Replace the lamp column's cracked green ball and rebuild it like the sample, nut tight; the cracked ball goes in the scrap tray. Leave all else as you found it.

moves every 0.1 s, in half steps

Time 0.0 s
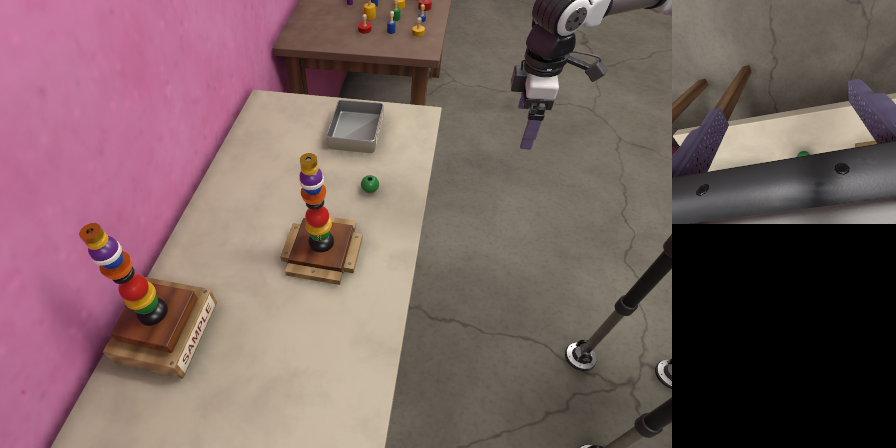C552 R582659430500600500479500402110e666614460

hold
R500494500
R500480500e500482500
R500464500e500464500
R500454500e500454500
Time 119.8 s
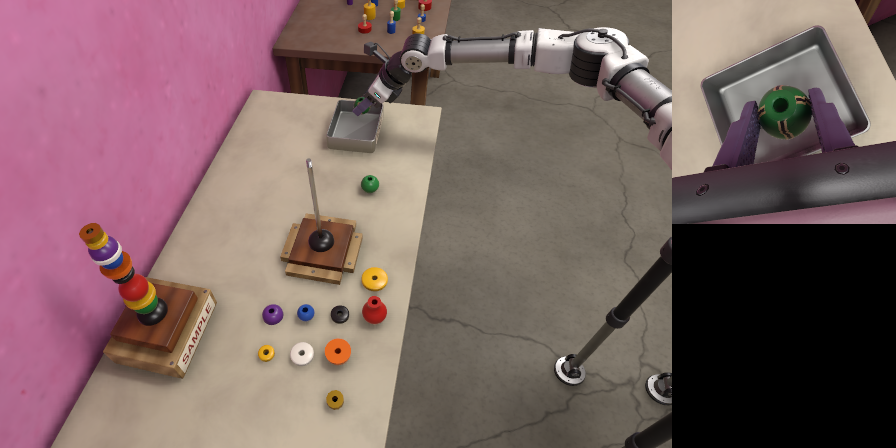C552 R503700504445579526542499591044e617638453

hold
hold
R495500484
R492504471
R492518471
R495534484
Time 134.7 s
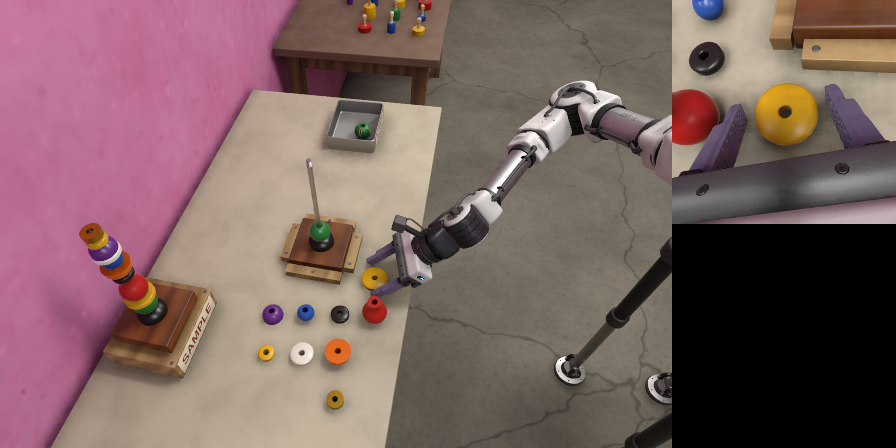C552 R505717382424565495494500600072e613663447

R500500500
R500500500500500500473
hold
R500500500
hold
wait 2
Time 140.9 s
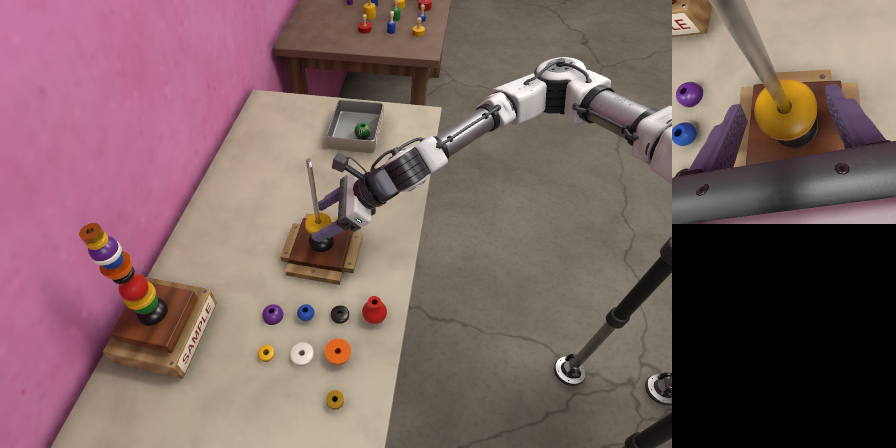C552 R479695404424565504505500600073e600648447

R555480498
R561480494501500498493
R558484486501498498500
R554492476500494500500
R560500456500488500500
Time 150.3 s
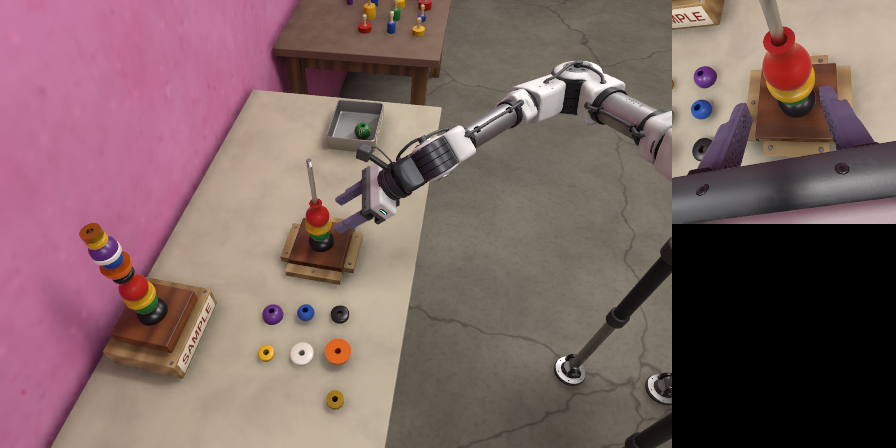C552 R489688401424565502503500600056e609652449

R531530433500486500500
R526542415500484500500
R521550408500484500500
R516556403500482500500
R512556408500482500500
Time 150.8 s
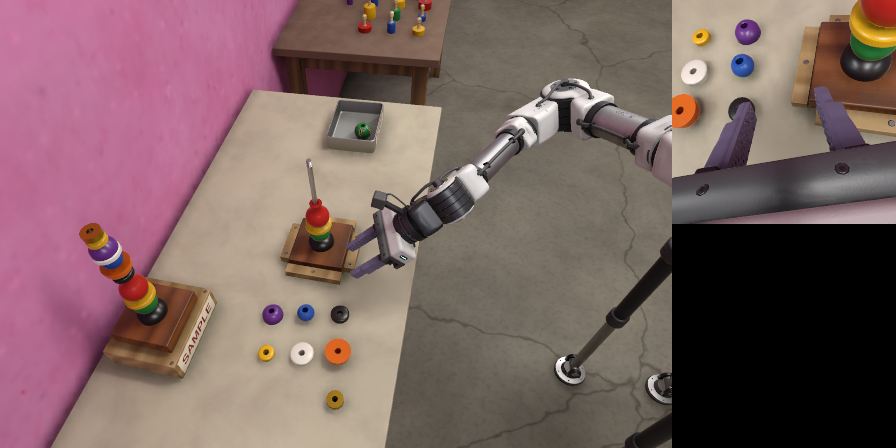C552 R495700378424565491488500599054e606660446

R507556414500484500500e469542472
R500552422498486499500e469540472
R493542445498488499500e474528476
R489530468500492500500
R492514485
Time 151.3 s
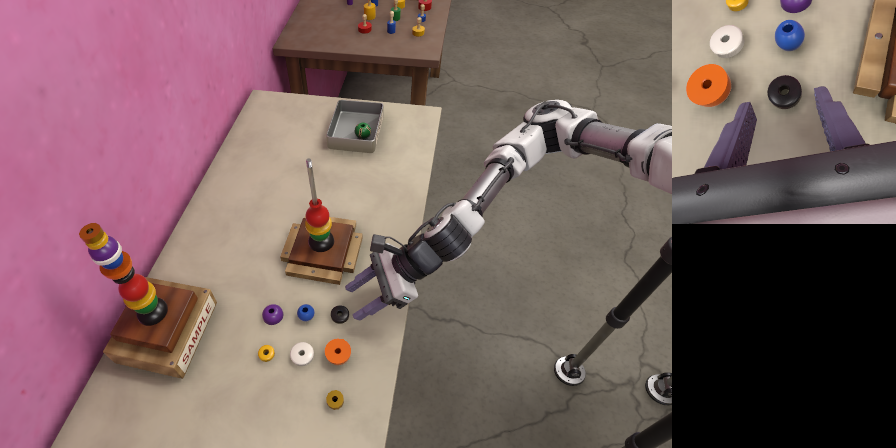C552 R494711363426565483478500598054e599668440

R497504496500498500500
R500500500
hold
R498502499
R489510499
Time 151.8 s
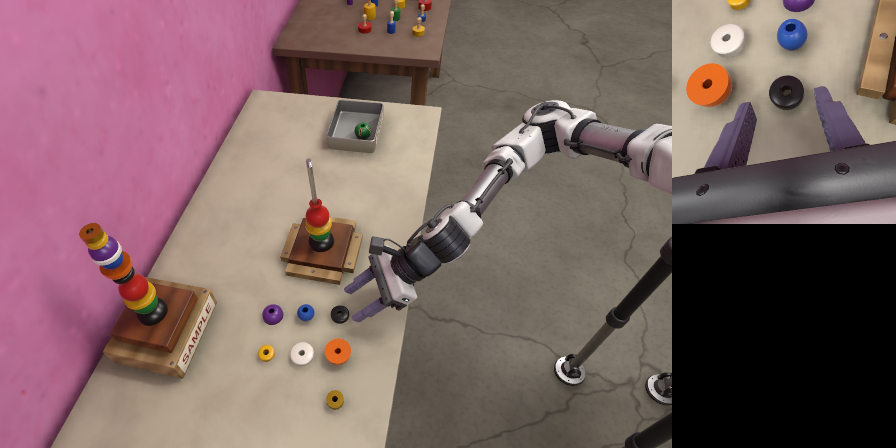C552 R494711363426565483478500597054e599668440

R479518498
R471524495
R470526494
R474522494
R481516497
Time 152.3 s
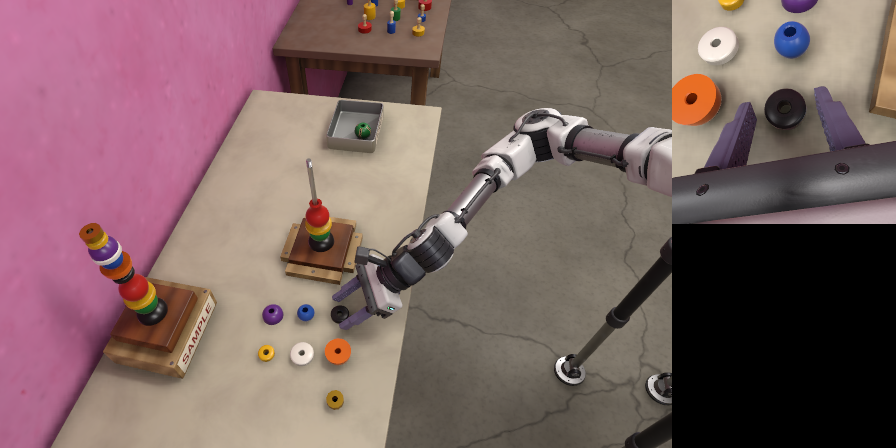C552 R487717362426565483478500597054e594670436

R490508497
hold
hold
R499500502500500500473
hold
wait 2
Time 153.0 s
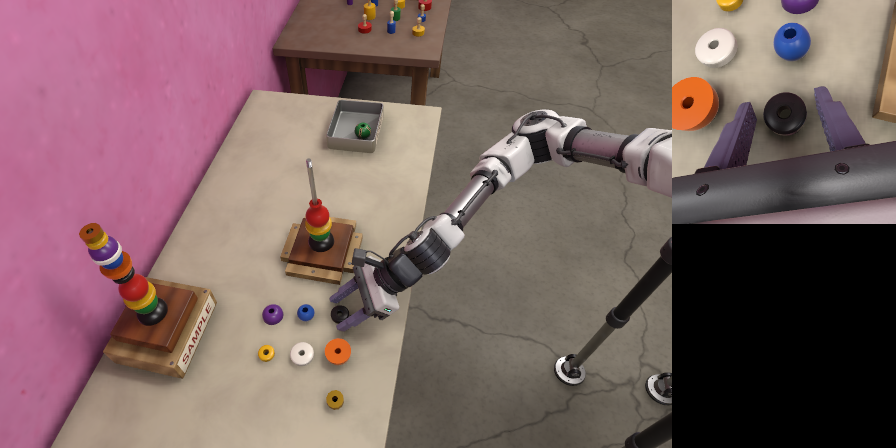C552 R486718362426565483477500597049e593671436

hold
hold
hold
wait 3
R500480500
R502458501
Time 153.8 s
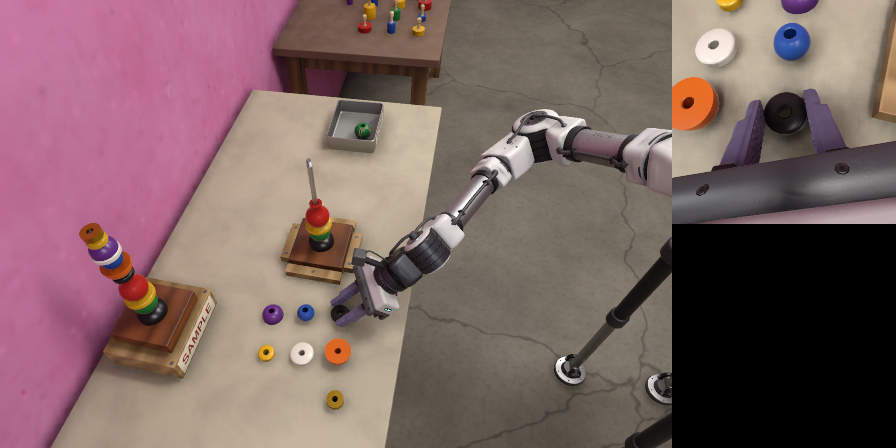C552 R486717362426565483478500597036e593670436

R500430504500504500500e490468511
R498412508500508500500e488462512
R495398515500508500500e487452513
R493394523500510500500
R493396532500510500500
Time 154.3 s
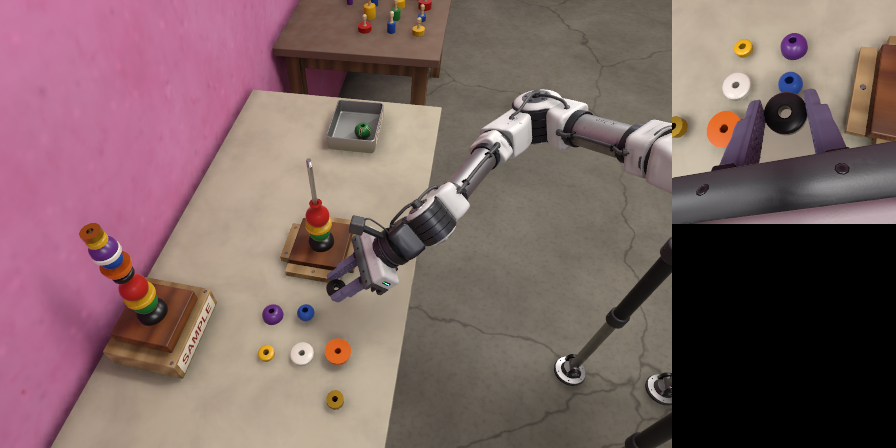C552 R485694365425565487484500599036e590659439

R490398538500510500500
R489400546500510500500
R487404549500510500500
R486408556500510500500
R486410560500510500500
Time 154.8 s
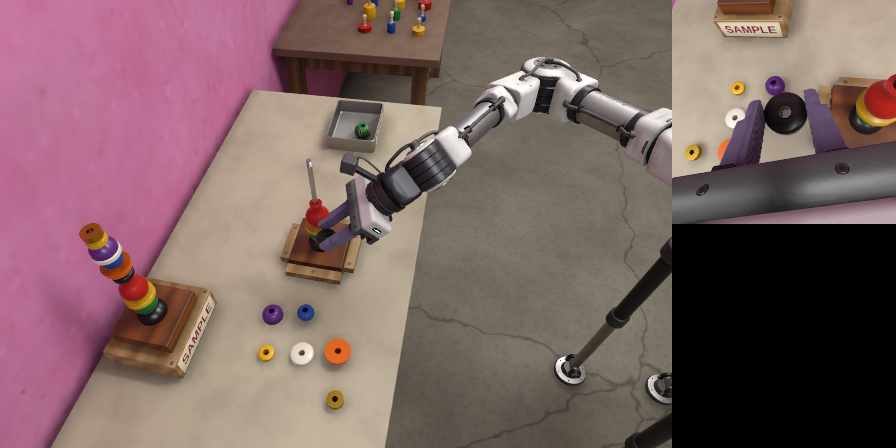C552 R482668377424565494493500600036e591643444

R484412564500510500500
R484416568500510500500
R482422573500510500500
R481430575500508500500
R484450568502508501500
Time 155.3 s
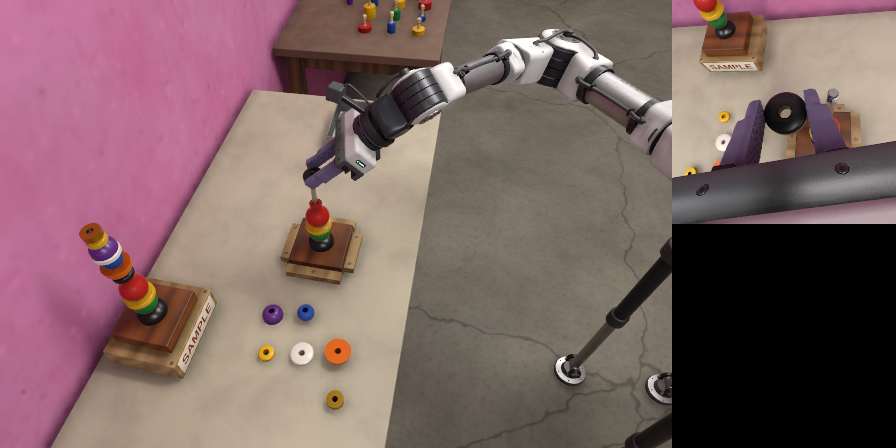C552 R478647395424565501501500600036e594631446

R488472556501506503500
R489498539499504502500
R492514525500504500500
R497514510
hold
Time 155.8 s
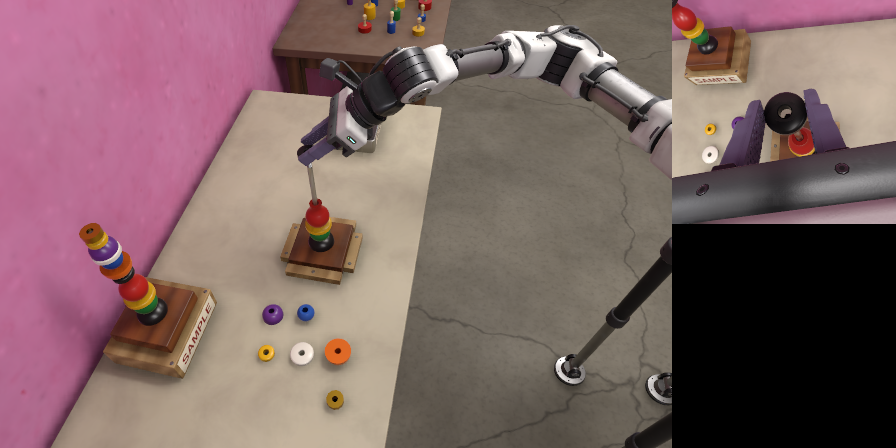C552 R476646405424565504505500600036e596631447

hold
R500502500
hold
hold
R498508499
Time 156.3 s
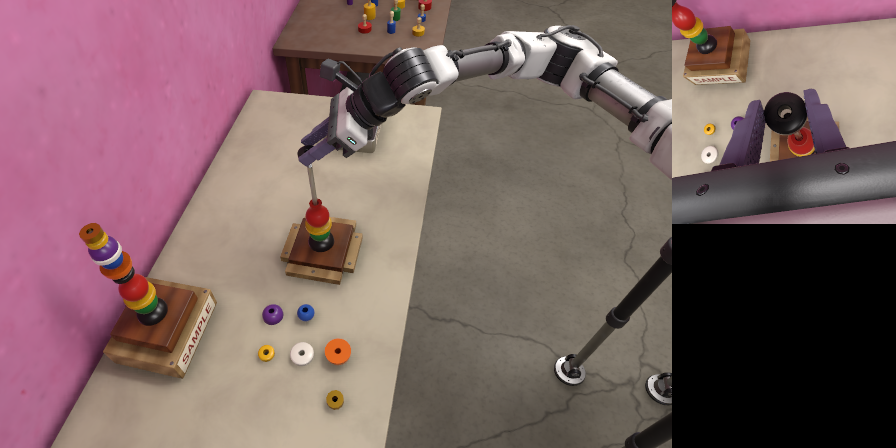C552 R476646405424565504505500600036e596632447

R498516499
R498524499
R500528500
R500548500
R500572500
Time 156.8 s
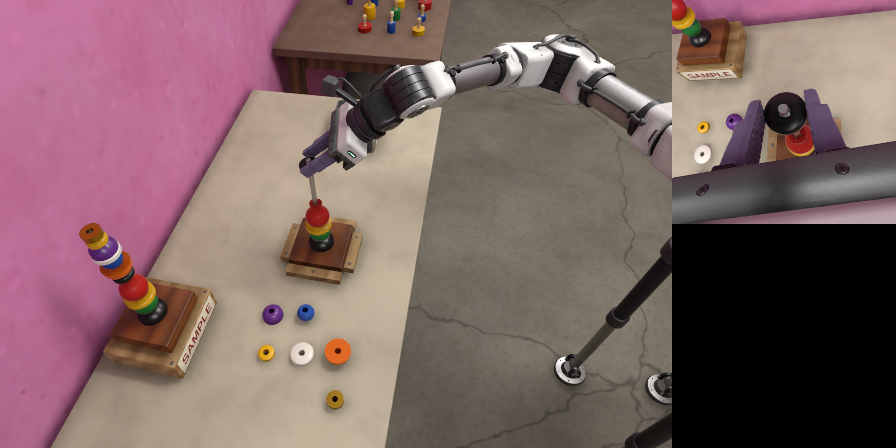C552 R476655405424565504505500600036e596636447

R500592500
R502598501
R502584501
R500564500
R500542500
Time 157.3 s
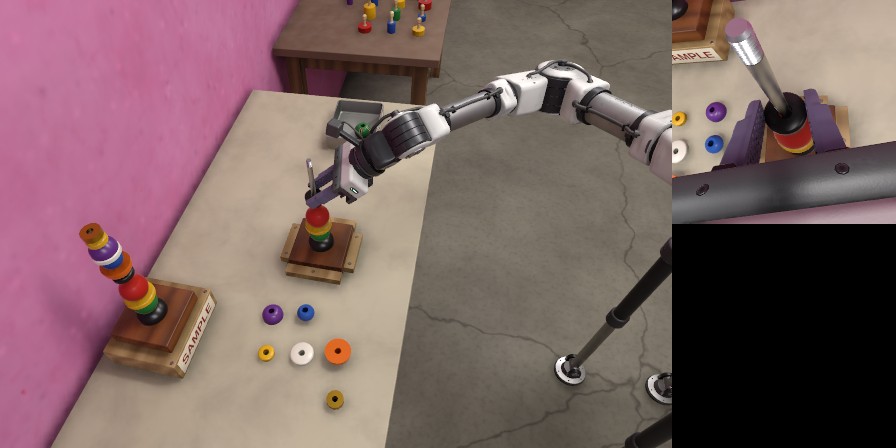C552 R476676404424565504505500600036e599649446

R500526500
R500512500
hold
hold
R500502500498500499514
R500500500498500499518
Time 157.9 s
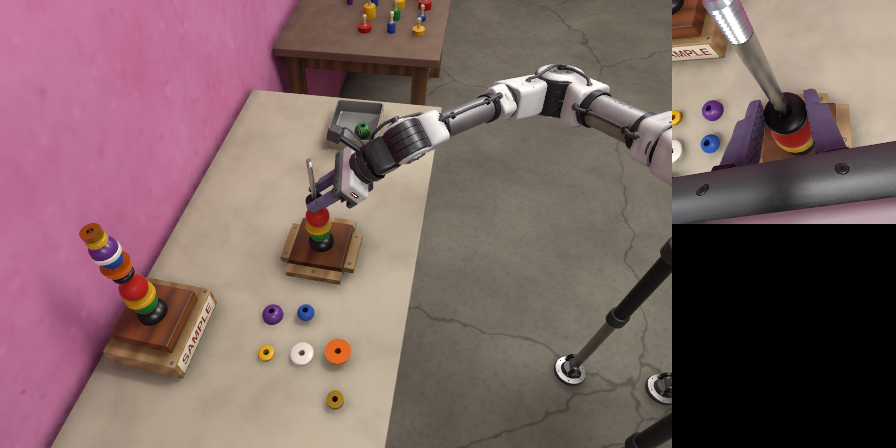C552 R476678405424565504505500600036e599651446

hold
hold
hold
hold
hold
hold
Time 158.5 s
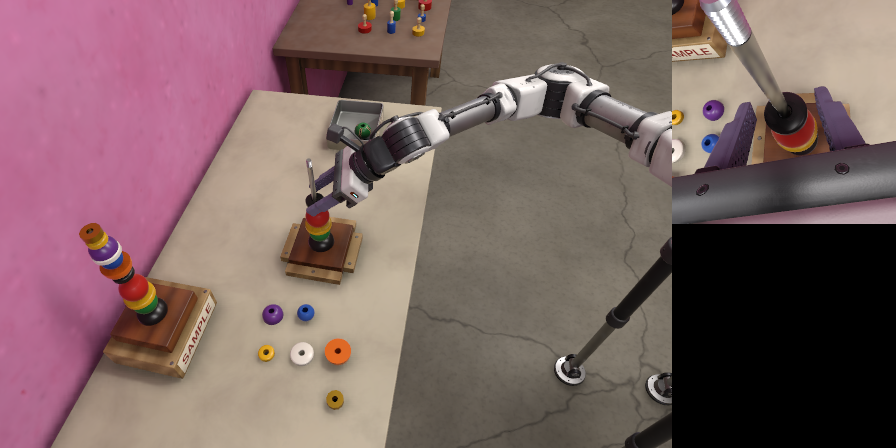C552 R476678405424565504505500600054e599651446

hold
R521492499
R539486497
R551482496
R551486492500498500512e537486516
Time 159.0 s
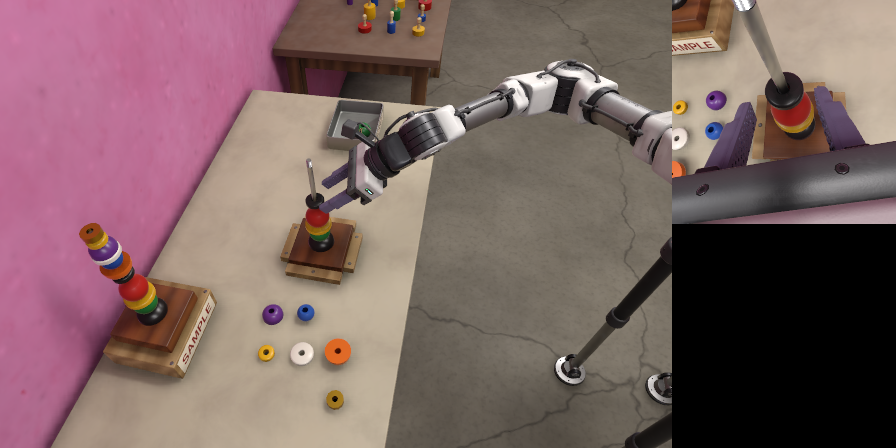C552 R484675404424565504505500600054e604650448

R546498474501494498500e528492511
R541512453501490498500
R534528426500484500500
R530542408500482500500
R524552396500482500500
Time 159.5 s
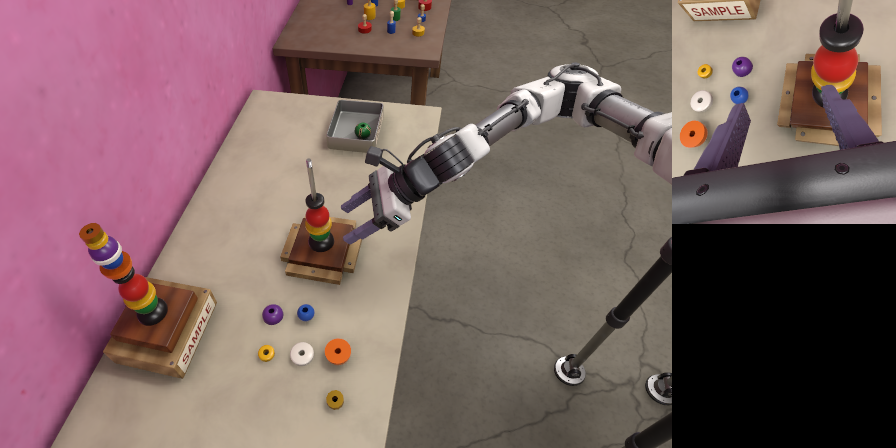C552 R493681387424565495493500600066e607653449

R518556395500480500500
R512558394500480500500
R509558395500480500500
R505560395500480500500e458544464
R500562400500480500500
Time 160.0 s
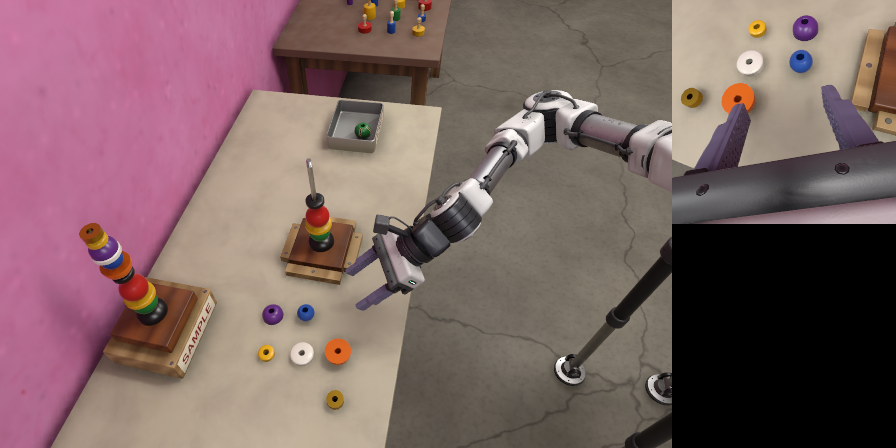C552 R496696359426565481476500597066e597663442

R495562406500482500500
R490560417500484500500
R486548437500486500500
R485532462500490500500
R492516485
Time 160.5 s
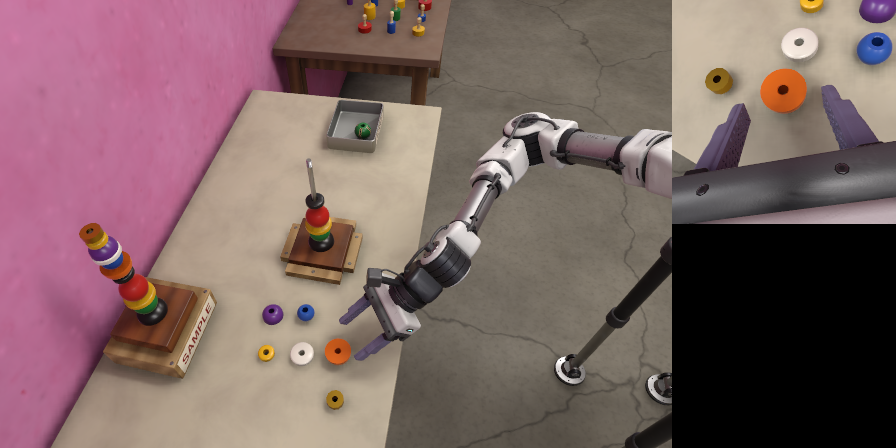C552 R493708343429565473464500593066e588670433

R497504496
hold
hold
hold
R488510496
R478520491
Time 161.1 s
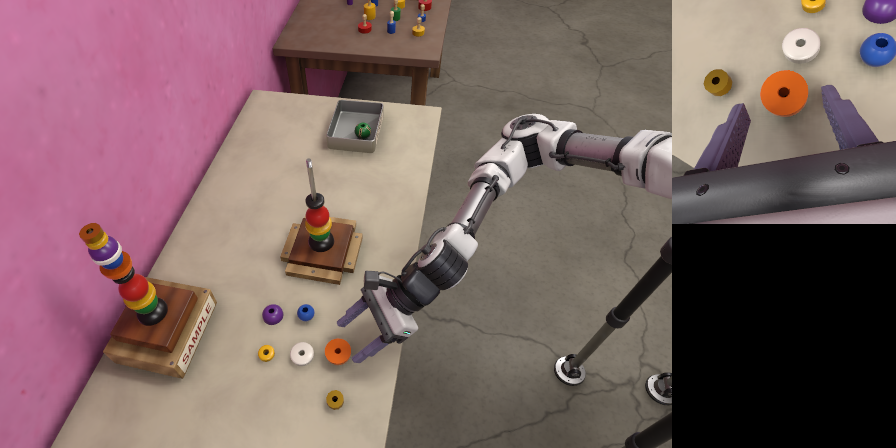C552 R491710342429565473464500593066e587670432

R472526489
R471526490
R476522490
R481516493
R491508496e497510492
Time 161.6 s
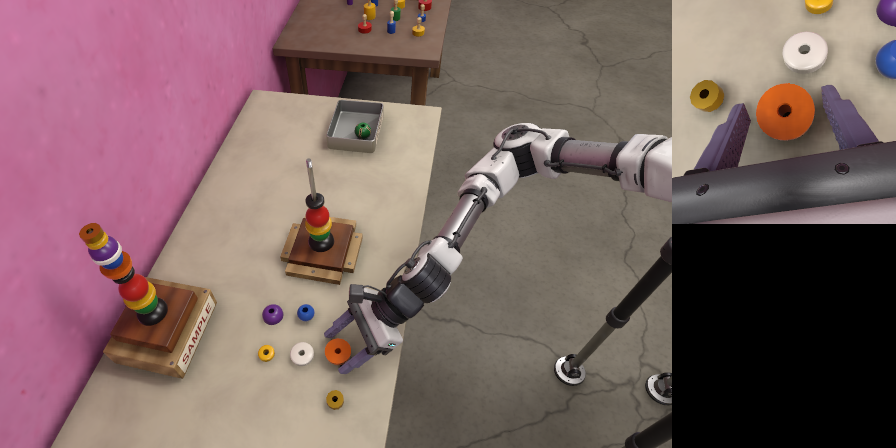C552 R485715340429565473464500593066e583672428

hold
hold
R500498500500500500473
hold
R500500500
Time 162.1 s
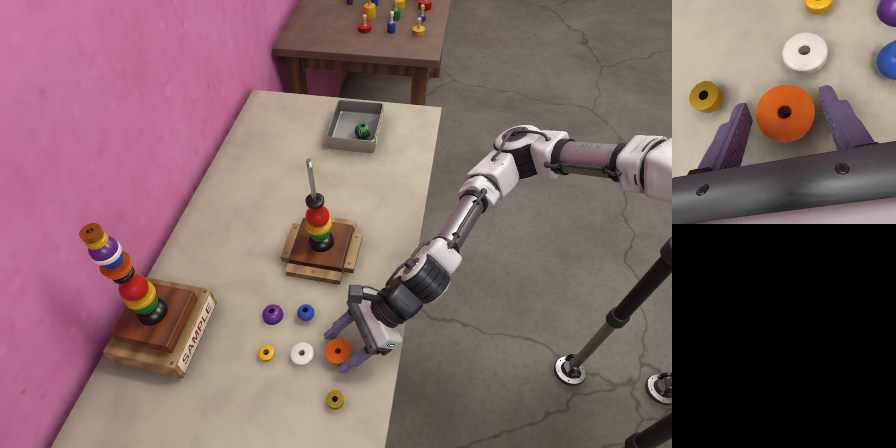C552 R485715340429565473464500593055e583673427

hold
hold
hold
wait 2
R500480500
R499454502
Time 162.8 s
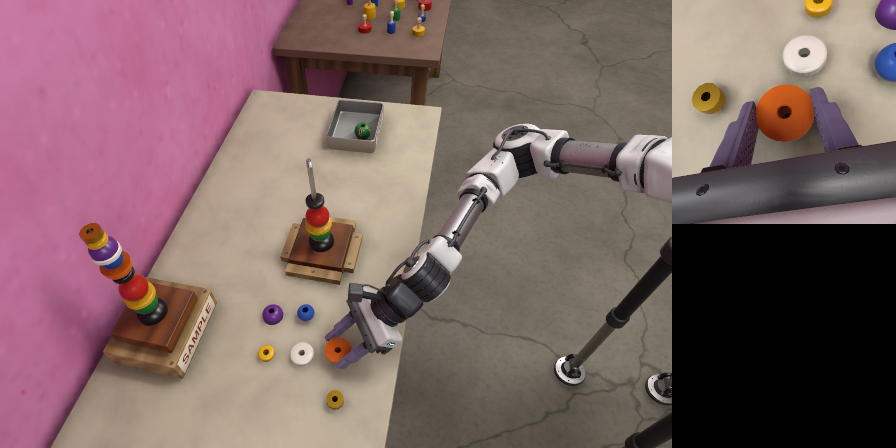C552 R485713340429565473464500593048e583672427

R498422508500506500500
R497404516500510500500
R495394529500512500500
R493392541500514500500e495450520
R491396554500516500500
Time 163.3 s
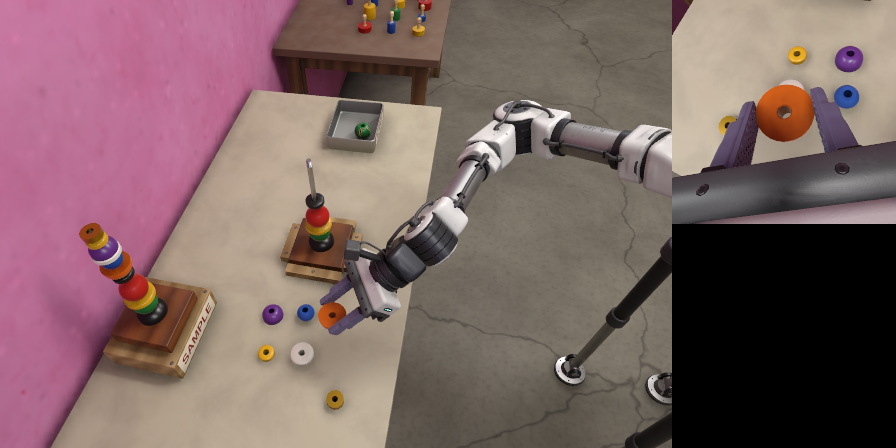C552 R484687347427565480474500596048e580660432

R491400560500514500500
R488406570500514500500
R487410576500514500500
R487416581500514500500
R487420585500514500500
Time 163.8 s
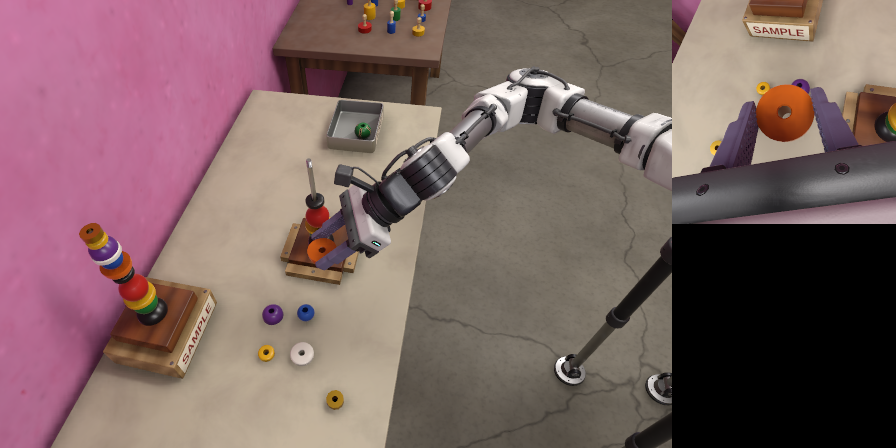C552 R481664366425565489486500599048e583647438

R487424590500514500500
R487428594500514500500
R485434598500514500500
R485440598500514500500
R485450598502514501500
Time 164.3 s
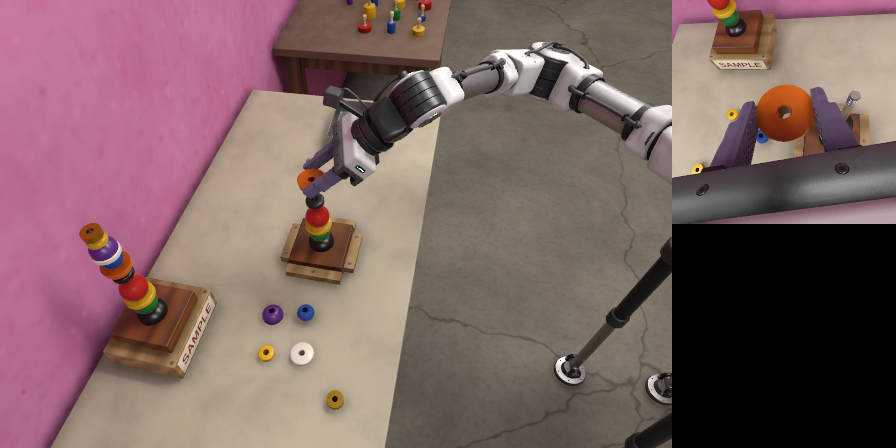C552 R478646391424565499498500600048e590637444

R486462591502514501500
R490482571500510500500
R493498546500506500500
R496504522
hold
